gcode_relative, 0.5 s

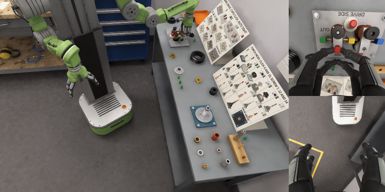R 300 -160 966, 0 0 -100, 0 100 0, 126, tips 18 -74 147, 18 74 147, -18 74 147, -18 -74 147. L 163 699 866, 1 0 -100, -89 45 -1, 10, tips 18 14 145, 18 -12 145, -18 -5 145, -18 5 145. Base. Camera 953 -222 1761, -45 32 -83, 55 83 2

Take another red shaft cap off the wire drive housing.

T2 G91 G1 X-0.5 Y0.4 Z5.0 A-3.0 B1.8 C0.0 S0.0
